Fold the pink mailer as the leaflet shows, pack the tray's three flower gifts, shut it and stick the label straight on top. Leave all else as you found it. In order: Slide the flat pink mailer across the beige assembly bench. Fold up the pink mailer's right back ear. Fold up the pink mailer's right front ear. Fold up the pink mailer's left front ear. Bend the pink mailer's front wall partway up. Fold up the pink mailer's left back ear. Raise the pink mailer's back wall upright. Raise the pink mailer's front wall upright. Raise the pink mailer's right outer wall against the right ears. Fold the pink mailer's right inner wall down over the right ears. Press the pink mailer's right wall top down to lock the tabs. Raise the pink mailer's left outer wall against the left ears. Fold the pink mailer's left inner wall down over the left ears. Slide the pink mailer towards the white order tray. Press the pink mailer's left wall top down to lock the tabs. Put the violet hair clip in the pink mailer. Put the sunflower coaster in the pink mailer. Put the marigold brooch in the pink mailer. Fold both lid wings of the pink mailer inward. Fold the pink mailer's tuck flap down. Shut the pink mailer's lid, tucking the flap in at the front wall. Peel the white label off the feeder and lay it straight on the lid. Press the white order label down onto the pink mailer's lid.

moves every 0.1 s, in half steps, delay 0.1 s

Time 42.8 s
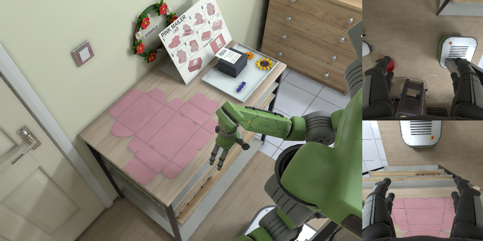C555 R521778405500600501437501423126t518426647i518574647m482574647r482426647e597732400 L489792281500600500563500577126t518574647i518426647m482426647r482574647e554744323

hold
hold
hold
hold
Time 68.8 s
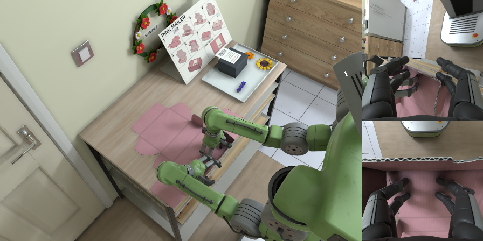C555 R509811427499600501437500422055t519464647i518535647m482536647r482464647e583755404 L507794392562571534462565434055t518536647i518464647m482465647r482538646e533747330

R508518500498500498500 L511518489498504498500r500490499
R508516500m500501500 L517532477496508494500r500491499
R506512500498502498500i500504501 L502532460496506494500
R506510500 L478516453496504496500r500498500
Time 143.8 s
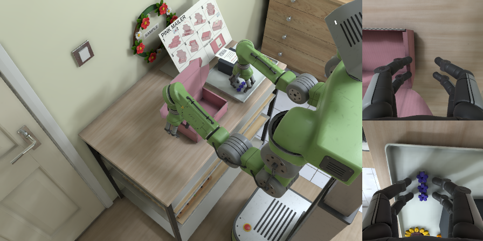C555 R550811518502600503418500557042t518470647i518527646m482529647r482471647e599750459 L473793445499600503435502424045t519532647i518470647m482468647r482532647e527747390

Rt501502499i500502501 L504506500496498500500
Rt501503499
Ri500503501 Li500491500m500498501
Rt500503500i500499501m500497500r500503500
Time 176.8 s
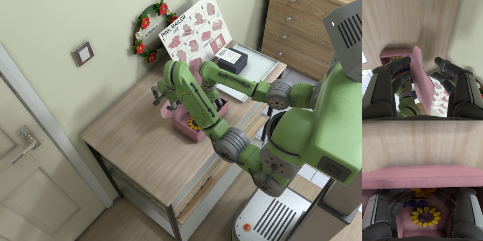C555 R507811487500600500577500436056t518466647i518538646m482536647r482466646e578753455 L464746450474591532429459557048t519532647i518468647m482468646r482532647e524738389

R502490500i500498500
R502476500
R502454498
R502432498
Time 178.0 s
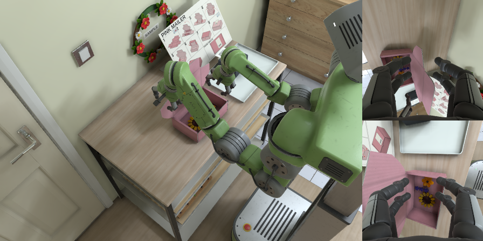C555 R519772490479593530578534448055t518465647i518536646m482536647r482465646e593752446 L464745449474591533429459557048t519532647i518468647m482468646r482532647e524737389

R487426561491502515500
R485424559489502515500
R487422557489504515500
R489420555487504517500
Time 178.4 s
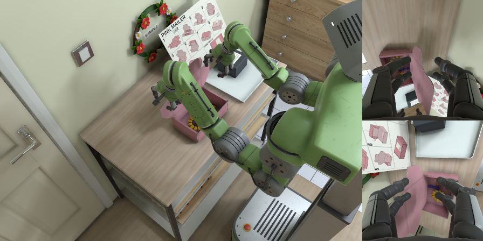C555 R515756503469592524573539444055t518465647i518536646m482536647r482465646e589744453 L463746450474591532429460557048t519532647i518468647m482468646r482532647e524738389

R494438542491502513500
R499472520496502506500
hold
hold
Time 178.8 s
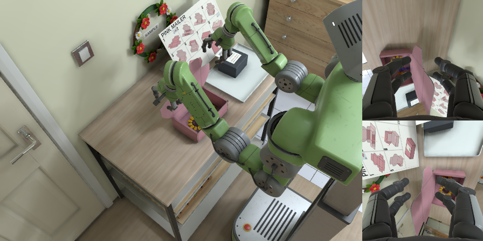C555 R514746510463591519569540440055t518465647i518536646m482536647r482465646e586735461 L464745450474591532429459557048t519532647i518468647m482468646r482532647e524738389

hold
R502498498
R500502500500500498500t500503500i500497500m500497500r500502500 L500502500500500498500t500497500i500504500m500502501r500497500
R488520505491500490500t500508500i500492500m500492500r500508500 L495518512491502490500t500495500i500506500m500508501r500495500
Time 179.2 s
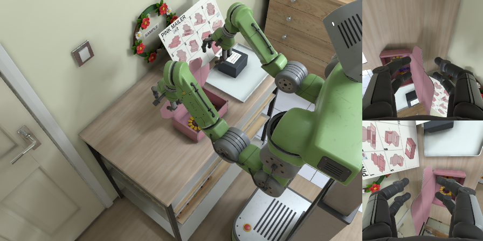C555 R513746510463591519569541440055t518465647i518536646m482536647r482465646e586735461 L464746450475591532429460557047t519532647i518468647m482468646r482532647e524738389

R474538509483498481500t500512500i500488500m500488500r500512500 L487538525483502481500t500495500m500505500r500495500
R467548514481498475500t500501500i500499500m500498500r500501500 L482548531481500475500t500495500i500506500m500506500r500495500
R467550512481500475500t500505499i500493499m500493499r500507499 L480550529481500475500t500499500i500502500m500502500r500499500
R476550507481500477500t500503500i500498500m500498500r500502500 L487550523481502479500t500496499i500507498m500508498r500493498
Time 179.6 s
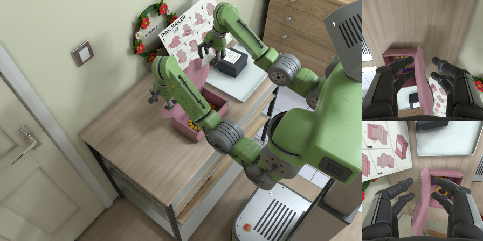C555 R508754512478597508575522437040t518472647i518529646m482528647r482472646e579730466 L461754455489597521424478562034t519526647i518475647m482474647r482526647e518732395

R486548503483498481500i500496500m500495500r500504500 L495548514483502481500t500498500i500502500m500502500r500497500
R492546500485498483500t500501500i500499500m500499500r500501500 L498546508485500483500t500497499i500504499m500503499r500496499
R494542498487500485500t500504499i500493499m500493499r500507499 L500540506487500485500t500494499i500508498m500507498r500493498
R496524498493500490500t500501500i500500501m500499500r500501500 L502524504493500490500t500500501i500499500m500499500r500501500
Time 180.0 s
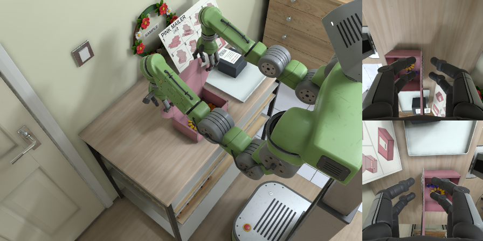C555 R505765513493600494577501436032t518477646i518525646m482524646r482475646e570724472 L459765458504600508423498564028t519523646i518479646m482478646r482522646e511726402

R500508498t500504499i500495499m500495499r500505499 L500508500t500501501m500498501
Rt500498501i500501501m500502501r500499501 Lr500504502
Lm500498501
Rt500498501r500498501
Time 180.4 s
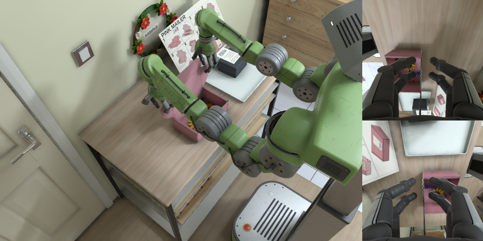C555 R504768513496600492577498436027t518478646i518522646m482521646r482479646e568723473 L459768459507600506423502564028t519523647i518478646m482478646r482523646e510725404

Rm500501500
Rt500505500i500494500m500494500r500505500 Lt500495500i500504500m500505500r500494500
Rm500494500
Rt500506500i500494500r500505500 Lt500495500i500504500m500505500r500494500
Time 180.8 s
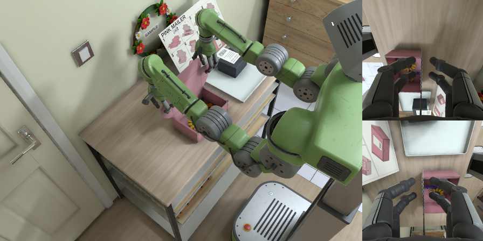C555 R504768513496600493577498436025t518480647i518520647m482520647r482480647e568723473 L459768459507600506423502564025t519520647i518479646m482479647r482521647e510725404

Rt500505500i500494500m500494500r500505500 Lt500495500i500504500m500505500r500494500
Rt500505500i500494500m500494500r500505500 Lt500495500i500504501m500505500r500494500
Rt500505500i500494500m500494500r500505500 L504498498t500495500i500504501m500505500r500494500
Rt500505500i500494500m500494500r500505500 Lt500495500i500505500m500505500r500494500
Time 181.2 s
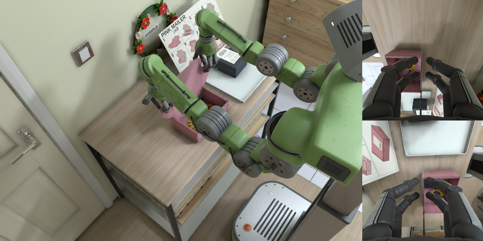C555 R504768513496600493577498436011t518486647i518513647m482513647r482485647e568723473 L459768459507600506423501564014t519514647i518484647m482485647r482514647e510725404

Rt500505500i500494500m500494500r500505500 Lt500495500i500506500m500505500r500494500
Rt500505500i500494500m500494500r500505500 Lt500495500i500506500m500505500r500494500
Rt500505500i500495500m500494500r500506500 Lt500495500i500506500m500505500r500495500
R506498494500514502500t500500499i500499499m500499499r500506499 L508498494500486502500t500496500i500506500m500506500r500498500
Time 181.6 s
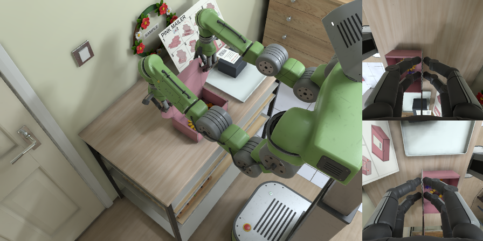C555 R504768513496600493577498436000t518491647i518508648m482508648r482491647e568723473 L459768459507600506423502564002t519508647i518490647m482490647r482508647e510726404

R513498487502540502500t500507497i500490495m500490495r500508496 L515498489502460502500t500497499i500506498m500505498r500494497
R519498481502558502500t500513493i500481490m500481490r500516491 L523498487502442502500t500491495i500514493m500514493r500485492
R517498477502564502500t500518491i500477487m500474486r500521488 L523500489500436502500t500485491i500520488m500522487r500477487
R511498477500564500500i500478488m500475486r500520489 L524498493500436500500t500483490i500521488m500524486r500477487
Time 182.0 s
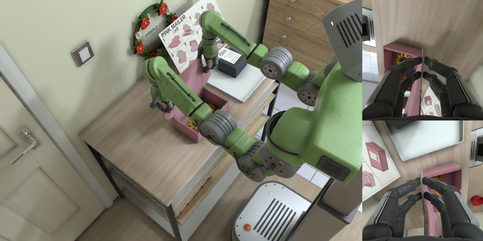C555 R507768510493600496553500415000t518492647i518505646m482508647r482494646e572725470 L462768457503600508407500537000t519507647i518493647m482491647r482505646e513727401

R507498480498564500500r500519489 L524498497500438498500t500484491i500519489m500523487r500478488
R505498480498564500500 L522500501500438500500
R503500478500564500500 L522500503500436500500t500485492
R501498476500564500500 L524498503500436500500
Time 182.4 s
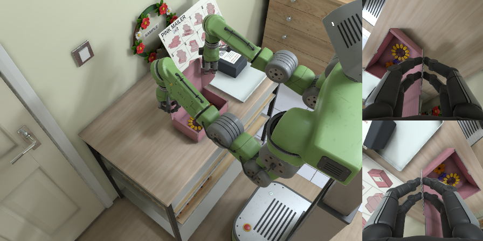C555 R508768506491600500507500400000t518492647i518505646m482507647r482493646e576725465 L466768456498600509401499490000t519507646i518494646m482492646r482505646e519727398

R499498476500564500500e501504486 L524498505500436500500
R495498476500562500500e493510488 L522498509502436498500
R493498478498562500500e489508491 L519498511502436498500
R495500478500562504500e499510486 L521500511504438502500
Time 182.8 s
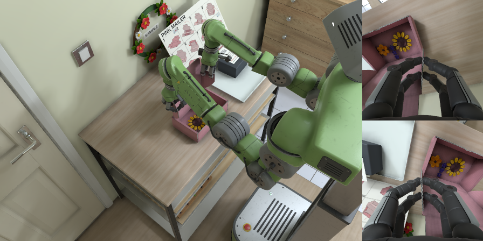C555 R507768502492600504461501408000t518492647i518505646m482506646r482493646e577725461 L471768457495600508417500444000t519507646i518493646m482492646r482505646e523726397

R499504474505562510500e515520475 L526504507508440508500
R511508471511546519500i500479489m500478488r500521489 L532508496515454515500
R524514469520522529500 L535514482523478523500
R532520468526504533500 L537520474528496531500
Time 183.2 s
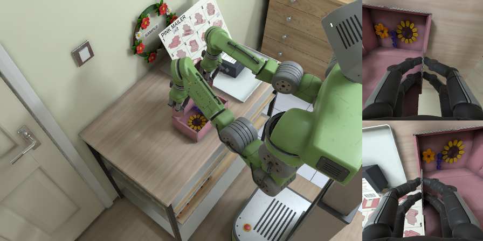C555 R508769497485598514429499430000t518492647i518505646m482506646r482493646e581730456 L475769458483598513444501417000t519506646i518493646m482492646r482505646e530729393

R534524470528498533500 L536526470526504533500
R533528474528494531500 L531528472524508533500
R529532480530488528500 L525532475522512535500
R527532485531482524500 L521532477518516535500
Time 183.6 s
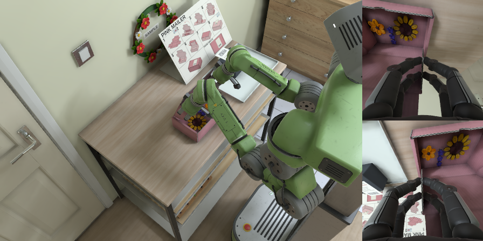C555 R514774491462587532431497428000t518492646i518505646m482506646r482493646e601745444 L482774452462587531441503419000t519506646i518493646m482492646r482505646e545744376

R527532489533480520500 L519532477514520535500
R520524493527482515500 L513524481508518530500
R510510495514490505500 L507512490503510516500
hold
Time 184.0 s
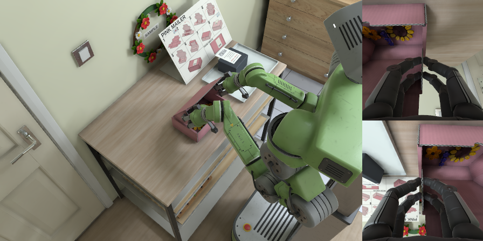C555 R519779490447574542440503420000t518493646i518506647m482506646r482493646e619755436 L485779449448573544432496427000t519505645i518492646m482492646r482506646e557754360

R500504502502500500500
hold
hold
hold
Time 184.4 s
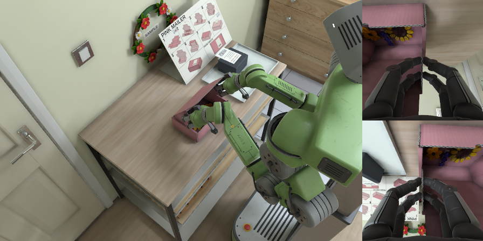C555 R518779490447573543440504420000t518493646i518506647m482506646r482493646e620756435 L484779449448573544432496427000t519505645i518492646m482492646r482506646e557754359

Lt500493497i500511496m500512495r500488495
Lt500501500i500501500m500501500r500499500
Li500499500m500499500r500501500
Lt500502500i500499500m500499500r500501500
Li500499499m500498499r500502499
Lt500503499i500498499m500498499r500503499
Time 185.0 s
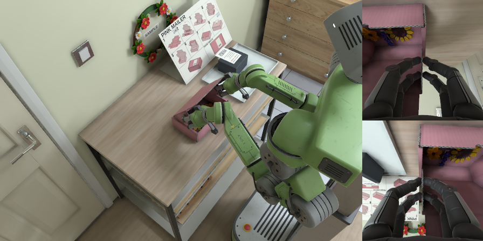C555 R518779490447573543440504420000t518493646i518506647m482506646r482493646e620756435 L485779449448573544432496427001t519507646i518489647m482490647r482507647e557754358

Lt500509500i500492499m500491499r500510499
Lt500510501i500489500m500491500r500511500
Li500493500m500494500
Lt500504501i500498501
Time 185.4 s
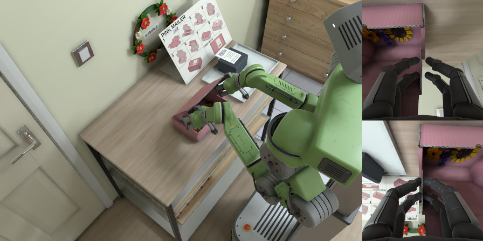C555 R518779490447573543440504420000t518493646i518506647m482506646r482493646e620756435 L484780449448573544432496427016t519515646i518483646m482484646r482515646e557754358

L512484491
L529458476
L536452456495492490500
L526470433487476475500
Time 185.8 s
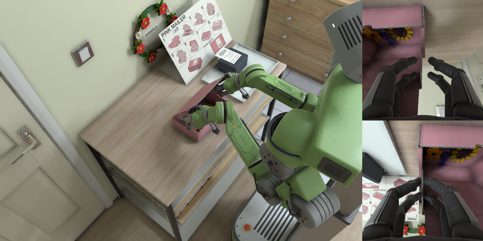C555 R518780490447573543440504420000t518493646i518506647m482506646r482493646e620756435 L487776446448573544432496427022t519519647i518481647m482481646r482519646e559753356

L502490426484464455500
L476504433489458437500
Ri500477488 L456502454500460424500
L443490481514468419500
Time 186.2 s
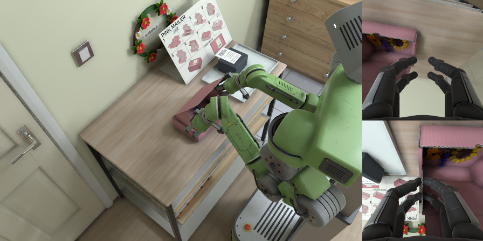C555 R519779490447573543440504420000t518493646i518506647m482506646r482493646e620756435 L489773431465590527451507413022t519519647i518481647m482481646r482519646e555748361

L440484497526474417500e379470552
L444484501530476416500e378468532
L458492506534478420500
L479502517540478424500e420484496
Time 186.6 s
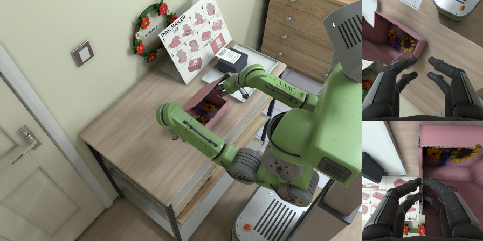C555 R518780490447573543440504420000t518493646i518506647m482506646r482493646e621755435 L478771430517590539486541410022t519519647i518481647m482481646r482519646e531742373

L497516524546480423500
L508524532550480425500
L512530535550482427500m500500501e466538494
L514534535550486425500
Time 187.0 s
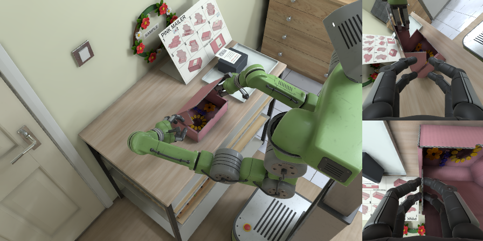C555 R518780490447573543440504420000t518493646i518506647m482506646r482493646e621755435 L476773436552552568531563429022t519519647i518481647m482481646r482519646e517742371

L511526527539492442500
L507512514519496473500
hold
hold
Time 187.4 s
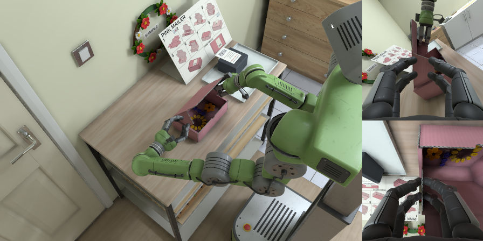C555 R518780490447573543440504420000t518493646i518506647m482506646r482493646e620756435 L477777441560508580560560448022t519519647i518481647m482481647r482519646e511747372

hold
L502498500500500500500
Lt500503500i500498500m500497500r500502501
Lt500508500i500492500m500492500r500508501
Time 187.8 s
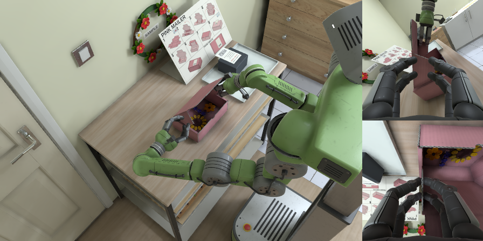C555 R518780490447573543440504420000t518493646i518506647m482506646r482493646e620756435 L478777441560508580561560448022t519519647i518481647m482481647r482519646e511747372

Lt500513500i500487500m500486500r500513500
Lt500516500i500483500m500483500r500517500
Lt500517500i500482500m500482500r500518500
Lt500518500i500481500m500482500r500519500
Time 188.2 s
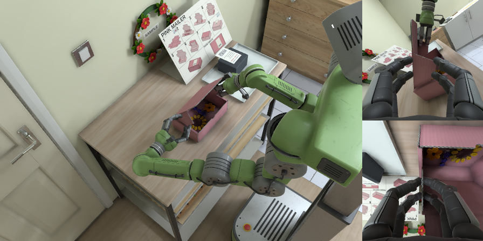C555 R518780490447573543440504420000t518493646i518506647m482506646r482493646e620756435 L478777441560508580561560448046t519532647i518469647m482469647r482531647e511747372

Lt500514500i500485500m500485500r500515500
Lm500491499r500509499
hold
hold
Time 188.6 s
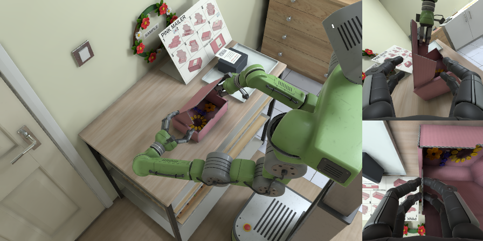C555 R518780490447573543440504420000t518493646i518506647m482506646r482493646e620756435 L478777441560508580561560448084t519550647i518450647m482451647r482550647e511747372

L506500504
L521504519502496502500
L536508534502494502500
L536508542
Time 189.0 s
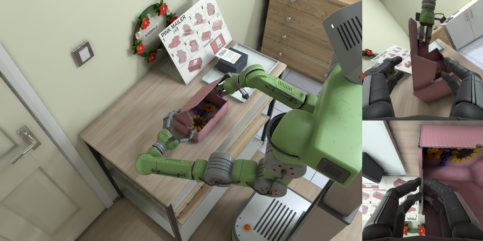C555 R518780490447573543440504420000t518493646i518506647m482506646r482493646e620756435 L480778444558508581561561450086t519551647i518449647m482449646r482551646e513749372

L530508542
L515506525
L504502508
L502498500
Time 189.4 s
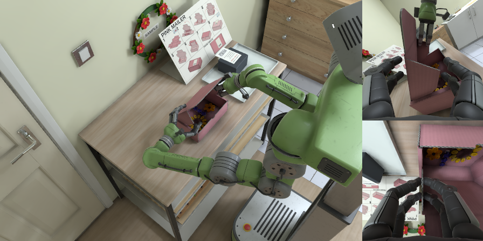C555 R518780490447573543440504420000t518493646i518506647m482506646r482493646e620756435 L485780451558508581561561450086t519551647i518449647m482449646r482551646e518752374

hold
Rt500512494i500482491m500483491r500516492 Lt500495499i500501499m500503500r500497500
Rt500504498i500494497m500494497r500506497 Lt500493499i500507499m500505500r500494500
Rt500499500i500501500m500501500r500499500 Lt500494500i500510500m500505500
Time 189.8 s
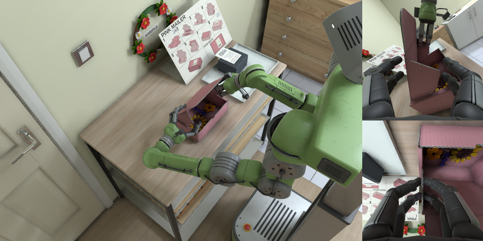C555 R518780490447573543440504420000t518493646i518506647m482506646r482492646e620756435 L485780451558508581562561450082t519548646i518450647m482451646r482550646e518752374

Rt500499500i500501500m500501500r500499500 Lt500498500i500505500m500505500r500494500
Rt500498500i500501500m500502500r500499500 Li500504500m500505500r500495500
Rt500498500i500502500m500502500r500498500 Lm500505500r500496500
Rt500495500i500507500m500507500r500495500 Lt500497500
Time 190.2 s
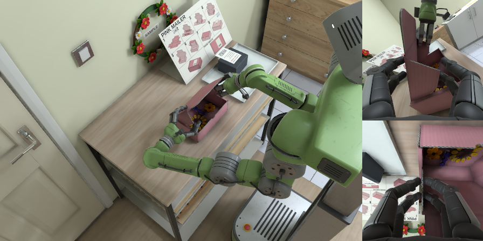C555 R518780490447573543440504420002t518490647i518509647m482508647r482490647e620756435 L485780451558508581562561450071t519545646i518457646m482457646r482543646e518752374

Rt500491500i500511500m500510500r500490500 Li500505500m500504500r500495500
Ri500509500r500492500 Lt500491500i500514499m500512499r500487499
Lt500486499i500522497m500521497r500479497
Lt500501500i500499500m500498500r500504500
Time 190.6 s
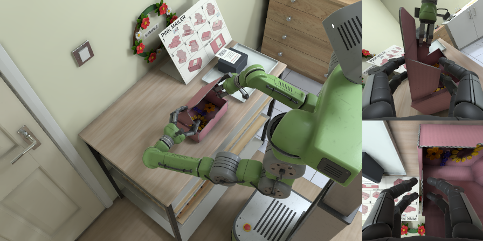C555 R518780490447573543440504420020t518482647i518518647m482517647r482482646e620756435 L485779451558508581562561451060t519538646i518462646m482463646r482536646e518752374

Li500495501m500494501r500507501
Li500493501m500492501r500507501
Li500496500m500496500r500504500
R506494498 L502500500i500498500m500499500r500500499
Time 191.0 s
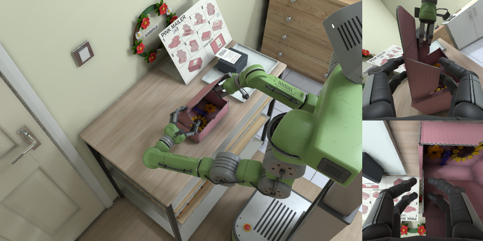C555 R518780490447573543440504420022t518481647i518519647m482519647r482481647e621756435 L485780451558508581562561451067t519541646i518458647m482458647r482542647e518752374

R519474485 L498504502m500501500r500499500
R534452470502500500500 L494510506i500501500r500499500
R542436460506506498500 L494512506
R542430454510514495500 L494514506i500502499
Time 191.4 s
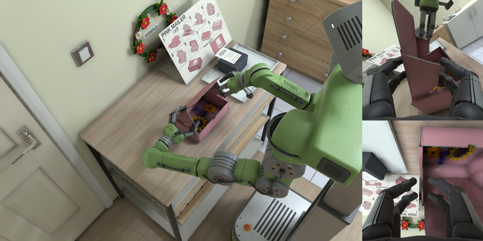C555 R523773486448573544440505420022t518481647i518519647m482519647r482481647e624754434 L484781452558508581562561450069t519541646i518456647m482458647r482541647e517752375

R533424446518526493500 L492514506i500503499
R523420443522538495500 L492514506i500503500
R497422446508552506500 L496514504i500503500e496518502
R470428456491564517500
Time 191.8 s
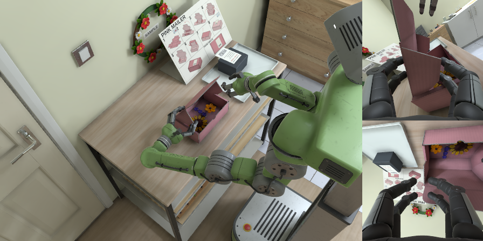C555 R530756474461567563424515437022t518481647i518519647m482519647r482481647e624749436 L482783453558508581562561450068t519541646i518458646m482459647r482538646e513752376

R446442469475568525500 Li500503500r500505500
R433458482464566530500 Lr500506500
R428476496454562530500 Li500503500r500507500
R426488504446558531500 L502510502i500503500
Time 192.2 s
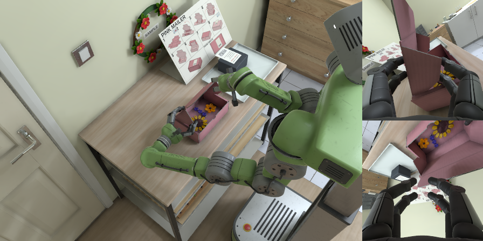C555 R519745467480575562402490480022t518481647i518519647m482519647r482481647e598743434 L482783453557508581562560450067t519541646i518458646m482459647r482537646e514754376

R426496510441556527500e413448529 Lr500508500
R427502512441556525500 Li500503500r500509500
R425504512443556519500 L502510502r500510500
R430508510445556515500e444436545 Le498506500
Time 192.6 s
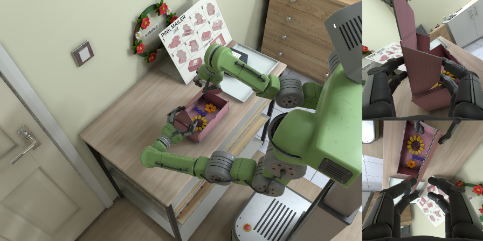C555 R502745468485593534408474531022t518481647i518519647m482519647r482481647e578730439 L482783454557508582563560450066t519541646i518459647m482459647r482538647e514753376

R446526507456544510500e458474536 Lr500510500
R466542506474528505500
R486532503488512503500
Lr500509500
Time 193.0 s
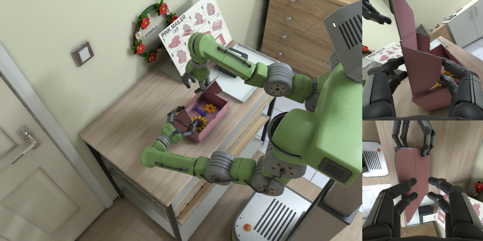C555 R493751469488599512423483561022t518481647i518519647m482519647r482481647e569721447 L482783454557508582563559450066t519541646i518459647m482459647r482540647e514753376

R500502500498500502500 Lr500510500
hold
R502502500t500498500i500502500m500503500r500498500 Lr500510499
R508508494t500492500i500508500m500509500r500492500
